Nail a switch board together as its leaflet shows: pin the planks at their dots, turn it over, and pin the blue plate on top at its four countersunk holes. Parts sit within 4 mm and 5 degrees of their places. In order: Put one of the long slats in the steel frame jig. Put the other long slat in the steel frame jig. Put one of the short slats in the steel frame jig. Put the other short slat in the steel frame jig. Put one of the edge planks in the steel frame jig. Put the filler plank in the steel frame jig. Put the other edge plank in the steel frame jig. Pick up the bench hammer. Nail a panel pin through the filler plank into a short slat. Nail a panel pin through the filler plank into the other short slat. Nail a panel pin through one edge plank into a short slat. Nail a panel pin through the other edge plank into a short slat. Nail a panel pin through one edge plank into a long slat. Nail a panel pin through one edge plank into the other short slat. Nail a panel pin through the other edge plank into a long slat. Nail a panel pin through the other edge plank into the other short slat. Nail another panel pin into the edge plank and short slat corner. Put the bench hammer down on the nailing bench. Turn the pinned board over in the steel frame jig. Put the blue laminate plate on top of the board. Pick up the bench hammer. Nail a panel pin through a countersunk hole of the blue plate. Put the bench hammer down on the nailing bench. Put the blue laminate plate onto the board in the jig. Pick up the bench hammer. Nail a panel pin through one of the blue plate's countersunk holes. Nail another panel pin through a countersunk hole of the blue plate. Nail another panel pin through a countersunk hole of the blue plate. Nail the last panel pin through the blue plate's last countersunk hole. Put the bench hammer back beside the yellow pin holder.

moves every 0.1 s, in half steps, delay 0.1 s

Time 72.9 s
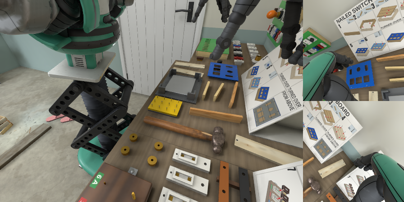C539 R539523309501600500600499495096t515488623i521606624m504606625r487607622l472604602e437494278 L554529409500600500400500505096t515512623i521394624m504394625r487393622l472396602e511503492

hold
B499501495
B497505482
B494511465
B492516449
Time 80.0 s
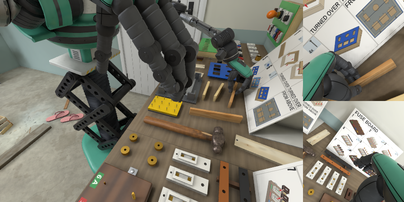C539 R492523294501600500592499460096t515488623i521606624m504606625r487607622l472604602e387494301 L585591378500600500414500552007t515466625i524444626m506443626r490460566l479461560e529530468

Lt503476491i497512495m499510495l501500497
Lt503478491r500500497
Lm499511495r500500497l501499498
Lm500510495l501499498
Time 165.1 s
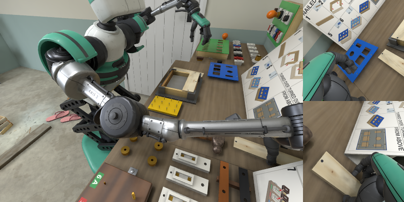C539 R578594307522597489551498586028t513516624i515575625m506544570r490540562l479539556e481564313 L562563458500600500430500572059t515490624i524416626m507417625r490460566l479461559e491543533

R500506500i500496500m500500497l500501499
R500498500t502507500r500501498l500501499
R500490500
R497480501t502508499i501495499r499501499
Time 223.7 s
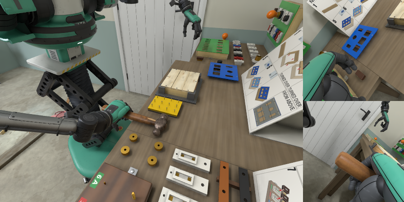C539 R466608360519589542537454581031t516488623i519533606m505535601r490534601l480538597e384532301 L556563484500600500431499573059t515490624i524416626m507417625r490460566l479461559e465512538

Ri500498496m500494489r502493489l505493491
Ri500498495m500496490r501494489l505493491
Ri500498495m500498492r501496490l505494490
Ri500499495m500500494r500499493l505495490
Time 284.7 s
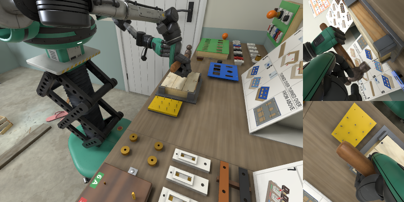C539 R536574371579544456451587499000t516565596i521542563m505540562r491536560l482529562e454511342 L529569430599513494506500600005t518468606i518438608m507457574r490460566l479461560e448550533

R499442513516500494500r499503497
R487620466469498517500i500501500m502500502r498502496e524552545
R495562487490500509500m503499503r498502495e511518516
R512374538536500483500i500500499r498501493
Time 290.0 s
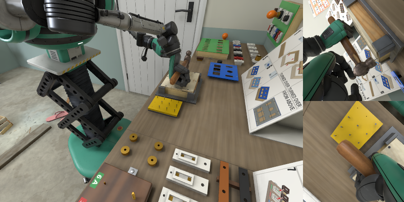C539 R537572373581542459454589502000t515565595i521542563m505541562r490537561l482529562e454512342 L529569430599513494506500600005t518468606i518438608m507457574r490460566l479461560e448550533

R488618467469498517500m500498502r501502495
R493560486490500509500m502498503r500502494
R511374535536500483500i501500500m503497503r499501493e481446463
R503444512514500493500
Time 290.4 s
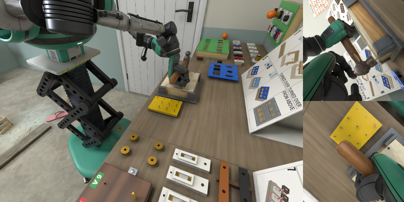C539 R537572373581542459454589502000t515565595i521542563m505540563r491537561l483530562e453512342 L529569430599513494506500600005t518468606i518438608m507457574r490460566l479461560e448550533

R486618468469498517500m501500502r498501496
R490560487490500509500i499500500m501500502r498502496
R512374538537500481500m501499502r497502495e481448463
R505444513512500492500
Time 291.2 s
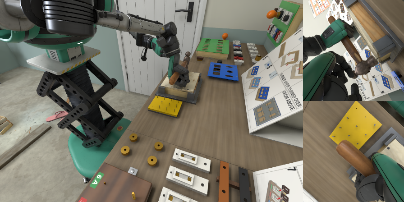C539 R537572373581542459454589502000t515565595i520542563m505540562r489536561l482529562e453513342 L529569430599513494506500600005t518468606i518438608m507457574r490460566l479461560e448550533

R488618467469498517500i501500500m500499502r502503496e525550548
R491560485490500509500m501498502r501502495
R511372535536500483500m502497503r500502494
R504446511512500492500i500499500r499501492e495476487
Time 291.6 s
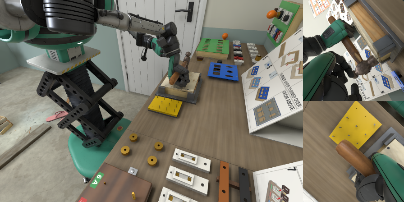C539 R537572373581543459454589502000t515565595i521542563m505541562r492537562l483530562e454512343 L529569430599513494506500600005t518468606i518438608m507457574r490460566l479461560e448550533

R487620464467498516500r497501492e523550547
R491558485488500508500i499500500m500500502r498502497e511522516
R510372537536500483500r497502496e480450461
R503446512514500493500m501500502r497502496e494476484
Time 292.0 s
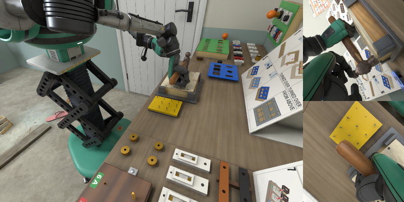C539 R537572373581542459454589502000t515565595i520542563m505541562r490537561l482530562e454512343 L529569430599513494506500600005t518468606i518438608m507457574r490460566l479461560e448550533

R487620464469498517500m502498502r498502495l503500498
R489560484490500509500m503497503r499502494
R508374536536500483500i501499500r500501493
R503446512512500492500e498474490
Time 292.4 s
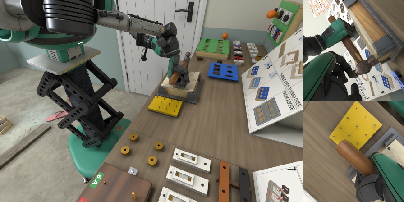C539 R537573373581543459454589502000t515565595i520542563m505540562r489537561l482530562e454512342 L529569430599513494506500600005t518468606i518438608m507457574r490460566l479461560e448550533

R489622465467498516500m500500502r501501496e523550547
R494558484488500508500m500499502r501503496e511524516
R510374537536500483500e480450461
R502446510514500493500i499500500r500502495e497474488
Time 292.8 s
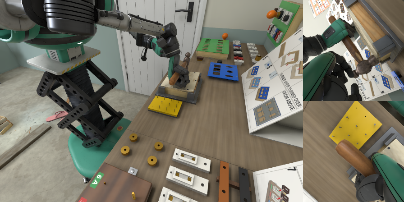C539 R537573373581542459454589502000t515565595i521542563m505541562r491537562l483530562e454512343 L529569430599513494506500600005t518468606i518438608m507457574r490460566l479461560e448550533

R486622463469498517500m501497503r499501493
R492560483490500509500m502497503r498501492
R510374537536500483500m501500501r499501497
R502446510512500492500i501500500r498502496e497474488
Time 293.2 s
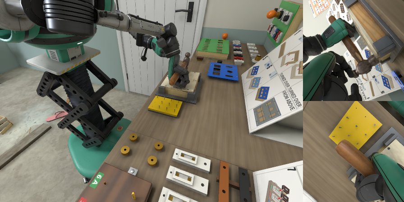C539 R537573373581542459454589502000t515565595i520542563m505540562r491537561l483530561e454512342 L529569430599513494506500600005t518468606i518438608m507457574r490460566l479461560e448550533

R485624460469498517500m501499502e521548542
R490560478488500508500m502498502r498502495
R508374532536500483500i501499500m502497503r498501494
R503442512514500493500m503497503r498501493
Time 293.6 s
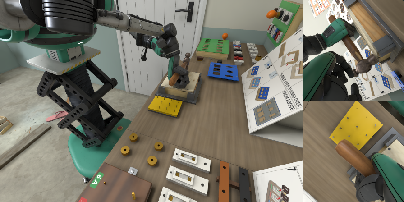C539 R537573372581542459455589502000t515565595i521542563m505541562r490537561l482530562e454512342 L529569430599513494506500600005t518468606i518438608m507457574r490460566l479461560e448550533

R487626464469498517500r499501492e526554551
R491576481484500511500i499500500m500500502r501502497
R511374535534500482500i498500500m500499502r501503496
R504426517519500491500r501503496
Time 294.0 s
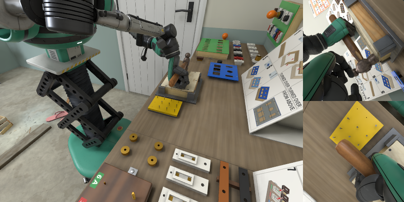C539 R537574372580542458454589501000t515565595i521542563m505541562r490537561l482529561e454512343 L529569430599513494506500600005t518468606i518438608m507457574r490460566l479461560e448550533

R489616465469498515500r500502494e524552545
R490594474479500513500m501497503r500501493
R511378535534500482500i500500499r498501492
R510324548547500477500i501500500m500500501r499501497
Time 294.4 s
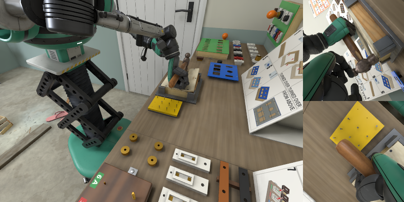C539 R536576371580542458454589500000t515565595i520542563m505540562r491537561l483529561e454513343 L529569430599513494506500600005t518468606i518438608m507457574r490460566l479461560e448550533

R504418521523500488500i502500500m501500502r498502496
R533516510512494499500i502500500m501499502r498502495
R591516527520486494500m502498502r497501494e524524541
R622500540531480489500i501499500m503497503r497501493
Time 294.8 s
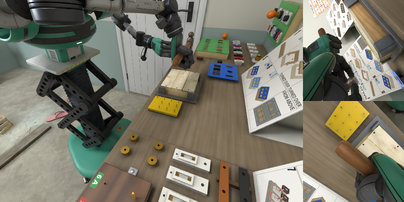C539 R542561378585542467461591515000t515565595i521542563m505541562r490537561l483530562e451506338 L528568430599513494506500600005t518468606i518438608m507457574r490460566l479461560e448550533

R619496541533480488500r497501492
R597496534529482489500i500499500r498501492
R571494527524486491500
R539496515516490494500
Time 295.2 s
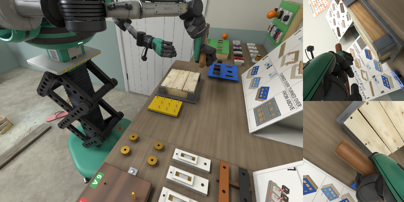C539 R565561385590540485464590525000t515565595i521542564m506540562r489537561l482530561e457512351 L529569430599513494506500600005t518468606i518438608m507457574r490460566l479461560e449550533

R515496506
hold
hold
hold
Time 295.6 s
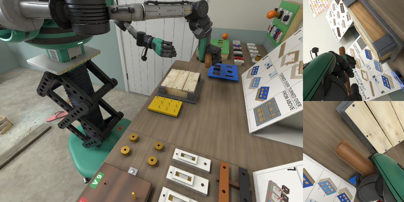C539 R568561387591539489465590527000t515565595i521542564m506540562r489537561l482530561e458514356 L529569430599513494506500600005t518468606i518438608m507457574r490460566l479461560e448550533

R460500487497506503500
R421502472486512507500
R387504459478518510500e476464420
R380504456477520512500
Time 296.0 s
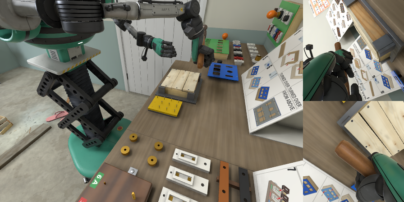C539 R559562383590540481464591521000t515565595i521542564m506540562r489537561l482530561e456512349 L529569430599513494506500600005t518468606i518438608m507457574r490460566l479461560e448550533

R391504461477520512500
R412498470485516509500
R452472490501510503500
R482470501
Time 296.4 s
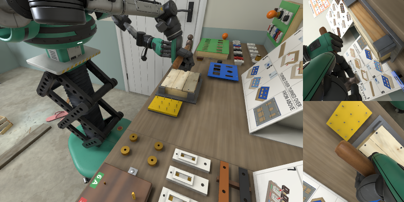C539 R538562376585540465461591511000t515565595i521542564m506540562r489537561l482530561e451506338 L529569430599513494506500600005t518468606i518438608m507457574r490460566l479461560e448550533

R493582475481502514500e521528531
R489700445449502528500e540580572
R493588475479500513500i499500500m500500502r501502497
R507370538538500482500m499499502r502503497
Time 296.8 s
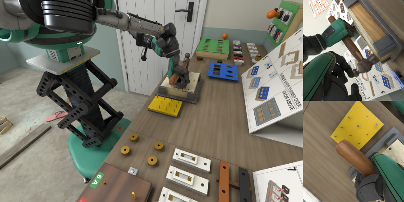C539 R536582370580540455452588494000t515564596i521542564m506539562r489535560l482529561e454511342 L528569430599513494506500600005t518468606i518438608m507457574r490460566l479461560e448550533

R500506496502500501500i498501500
Ri499501499m500500503 L498500499
Rr500502495
Ri501501499m501500503r499502494
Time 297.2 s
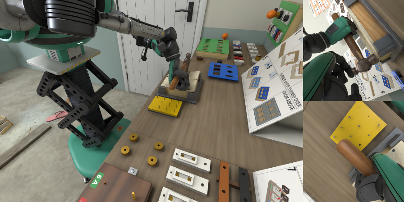C539 R537581370580542456452588496000t515564595i520542564m505540562r491537561l483529561e454513343 L528569430599513494506500600005t518468606i518438608m507457574r490460566l479461560e449550533

hold
hold
hold
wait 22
R501478498
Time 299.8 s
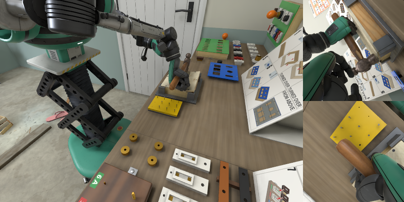C539 R537582370580542456452588496000t515564595i520542563m505540562r491537561l483529561e454513343 L529569430599513494506500600005t518468606i518438608m507457574r490460566l479461560e448550533

R502450501
R509418504503498499500
R521408511509496495500
R548428525521492492500i500499500m500499501r499500497
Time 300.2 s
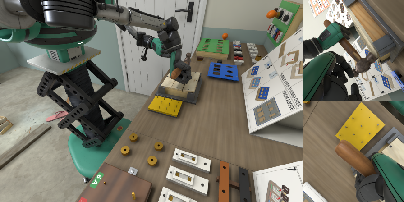C539 R538571370580542457452588495000t515565595i520542563m505541562r491537561l483530561e454509342 L529569430599513494506500600005t518468606i518438608m507457574r490460566l479461560e449550533

R572460540533490488500m501498502r498501495
R585482546539486486500m501497502r498501494
R588488549540484485500i501499500m502497503r497501492
R581490544539486486500
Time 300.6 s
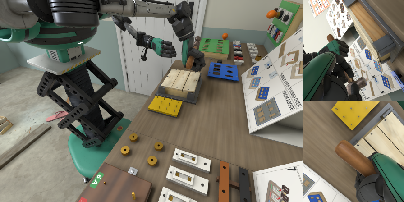C539 R552563378586542471459591509000t515564595i520542564m505541562r490537561l483530561e455509346 L529569430599513494506500600005t518468606i518438608m507457574r490460566l479461560e448550533

R571490542536486487500m503497503
R555492533529488489500r499501492
R540494524524492491500
R521496511
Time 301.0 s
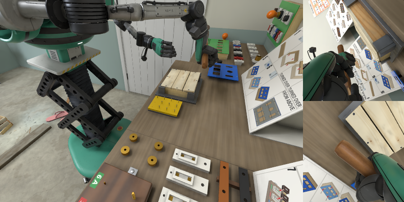C539 R566562386591539485465591522000t515564595i521542564m506540562r490537561l482530561e458514354 L529569430599513494506500600005t518468606i518438608m507457574r490460566l479461560e449550533

hold
R499498502
hold
hold
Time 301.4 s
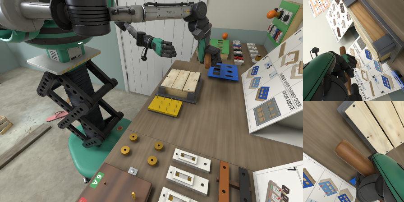C539 R568562387592538487466591525000t515564595i521542564m506540562r490537561l482530561e458515357 L529569430599513494506500600005t518468606i518438608m507457574r490460566l479461560e449550533

R484500478504500502500
R467504451501502503500
R449508421497504503500
R441510411496506505500
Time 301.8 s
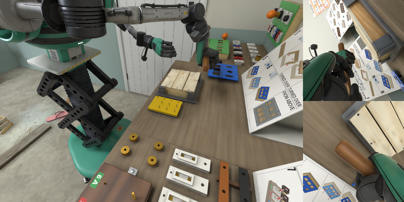C539 R564563381591538486466591523000t515564595i521542564m506540562r490537561l482530561e457515351 L529569430599513494506500600005t518468606i518438608m507457574r490460566l479461560e448550533

R438510403496506505500
R438510403496506505500
R438510403493508506500
R437510405493508506500
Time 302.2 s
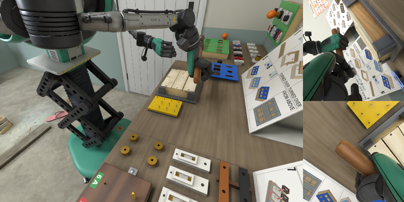C539 R552566362590539480465592518000t515564595i521542564m506540562r490537561l482530561e448515332 L529569430599513494506500600005t518468606i518438608m507457574r490460566l479461560e448550533

R438510403493508506500
R438510403496506505500
R438510403496508505500e442492444
R437512405496508505500
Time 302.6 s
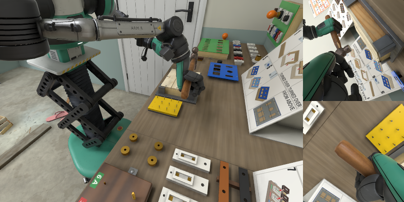C539 R540568342588539473463592512000t515564595i521542564m506540562r490537561l482529561e437514319 L529569430599513494506500600005t518468606i518438608m507457574r490460566l479461560e448550533

R443520412496506505500
R450532424496506505500
R468542453
R486544481
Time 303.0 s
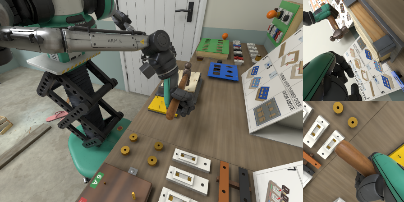C539 R529574325586539466461592508000t515564595i521542564m506540562r490537561l482530561e426514310 L529569430599513494506500600005t518468606i518438608m507457574r490460566l479461560e448550533

R497530501
R498510504
hold
hold
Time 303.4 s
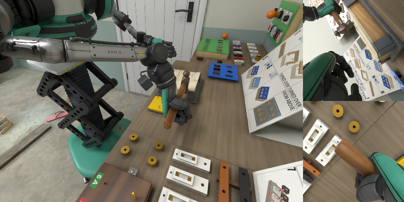C539 R528579324585539466461592507000t515564595i521542564m506540562r490537561l482529561e425517310 L529569430599513494506500600005t518468606i518438608m507457574r490460566l479461560e448550533

hold
R497506501506502501500
R498512504507504503500
R500510511
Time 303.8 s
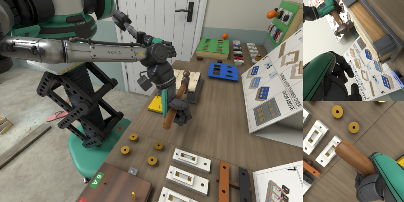C539 R528580324585539465461592508000t515564595i521542564m506540562r490537561l482529561e425517310 L529569430599513494506500600005t518468606i518438608m507457574r490460566l479461560e448550533

R503502514
R501498512
hold
hold
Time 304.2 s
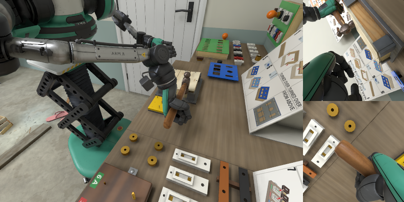C539 R528581325584541464460591509000t515564595i521542564m506540562r490537561l482530561e427518311 L529569430599513494506500600005t518468606i518438608m507457574r490460566l479461560e448550533

R502480496
R505464493
R520460504
R534470522e534486522
R549482537
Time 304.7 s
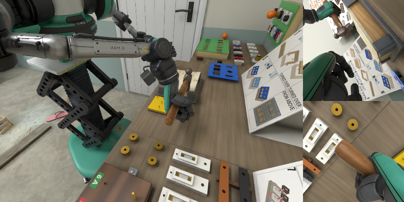C539 R530577325584541464460591509000t515564595i521542564m506540562r490537561l482530561e427516311 L529569430599513494506500600005t518468606i518438608m507457574r490460566l479461560e448550533

R553490543
R552496545
R552494545
R552496545
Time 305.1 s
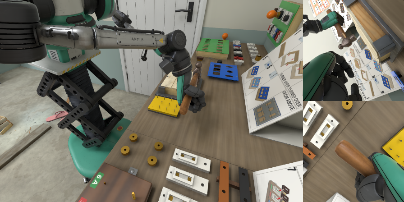C539 R541575333584541464459591509000t515564595i521542564m506540562r490537561l482529561e438516319 L529569430599513494506500600005t518468606i518438608m507457574r490460566l479461560e449550533

R551502544
R533522539
R515540531
R494538519
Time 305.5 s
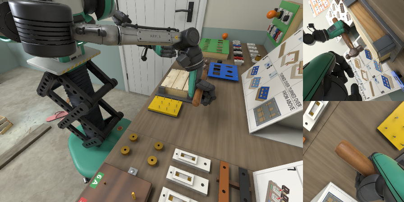C539 R551576341584541464459591509000t515564595i521542564m506540562r490537561l482529561e447518330 L529569430599513494506500600005t518468606i518438608m507457574r490460566l479461560e449550533

R484520512
R484504506
R492500503
hold
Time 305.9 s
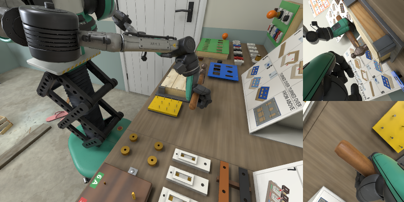C539 R549582344584541464460591509000t515564595i521542564m506540562r490537561l482529561e447521331 L529569430599513494506500600005t518468606i518438608m507457574r490460566l479461560e449550533

hold
hold
R501484498 L487502475i500501499
R505470498 L475504448t500499499i500503499m500500498r500500499l500500498
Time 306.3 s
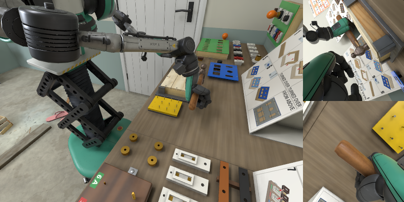C539 R549582344584541464459591509000t515564595i521542564m506540562r490537561l482530561e447521331 L529569430599513494506500600005t518468606i518438608m507457574r490460566l479461560e449550533

R505454498 L461506420t500499500i500502500m499500500r499500500l500501500
R497446501e498470490 L455508404t500499500i500501500l500500499
R486440511507500499500 L450510395t500498499i500501499m500500499r500499498l500500499
R474446524 L448508394t500500499i500501500m500499500r500499500l500500501
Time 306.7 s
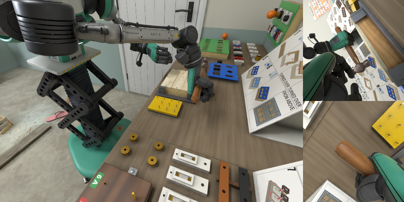C539 R550573344584541464460591509000t515564595i521542564m506540562r490537561l482529561e447517330 L521571413599512495506500600003t518467606i518440608m506457574r490460566l479461559e450562523

R463462539509500500500 L450510395499500502500t500499499i500502499m500500499r500500499l500500499
R458476545 L450508395m500500498r500500499
R454488550509500500500 L450508395t500499500m500500497r500500497l501499498
R454492550 L451510398t500500501i500499501m500500502r500500502l501500501
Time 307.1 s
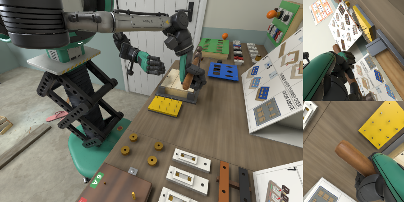C539 R543567352584541465460591510000t515564595i521542564m506540562r490537561l482529561e444513327 L511573392599513495505500600001t518465605i518442607m506457572r490460564l478461558e449577502

R455492548510500498500 L455524404m500500502r500500502
R460494546 L459542414m500500502l500500502e481518424
R466494538 L474564445m500500501r500500501l500500501
R473496532507502499500 L488576477
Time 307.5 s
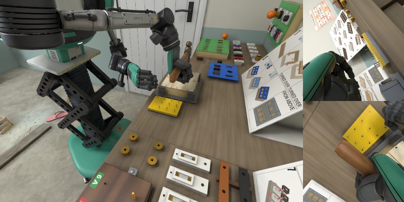C539 R534566361585540466461591512000t515564595i521542564m506540562r490537561l482529561e443512325 L502579373599513495505500600002t518466606i518440608m506457573r490460565l479461559e444583483

R479496523 L496570498
R483496519 L499548502
R490496509506500501500 L499524502
R496496505
